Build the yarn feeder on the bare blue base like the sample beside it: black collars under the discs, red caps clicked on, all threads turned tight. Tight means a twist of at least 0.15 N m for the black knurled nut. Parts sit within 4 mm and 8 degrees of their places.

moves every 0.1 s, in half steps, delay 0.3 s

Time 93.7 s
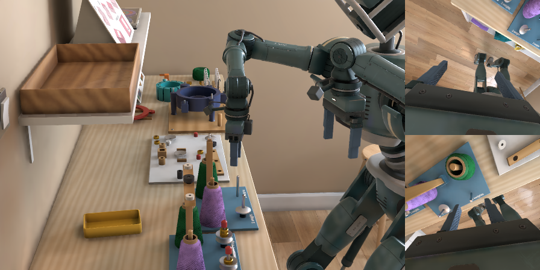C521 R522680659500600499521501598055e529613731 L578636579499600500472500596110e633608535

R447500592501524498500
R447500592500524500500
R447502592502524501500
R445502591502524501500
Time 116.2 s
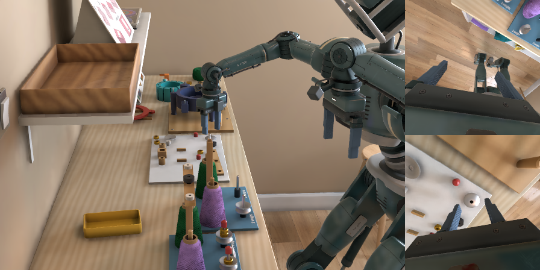C521 R507701769500600500568500573055e576627793 L578636579499600500472500596110e633609535

R500516500
hold
hold
R500500500500500500478
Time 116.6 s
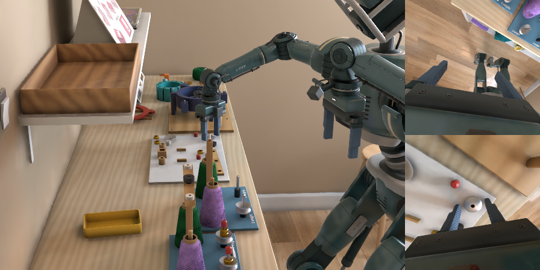C521 R507707769500600500568500573055e574627792 L578636579499600500472500596110e633609535

hold
hold
hold
hold
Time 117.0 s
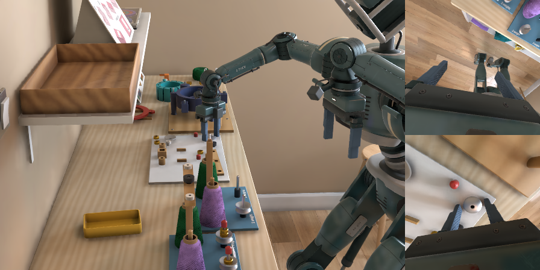C521 R507707769500600500568500573048e574628792 L578636579499600500472500596110e633609535

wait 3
R501482494
R503462481500498500500
R507456449500490500500
R513464418500484500500
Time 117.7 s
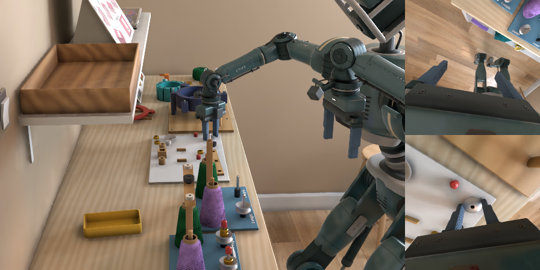C521 R507708769500600500568500573041e574628792 L578636579499600500472500596110e633609535

R516470401500480500500
R516476397500478500500
R517478395500478500500
R517480395500478500500
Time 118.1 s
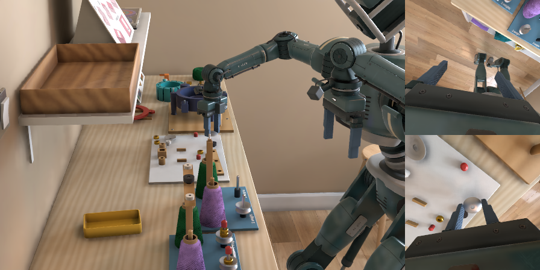C521 R508700759500600500563500578041e574627792 L578636579499600500472500596110e633609535

R517480395498478499500e447488468 Le500500500
R517482395498478499500
R517480395500476500500
R517480395500476500500
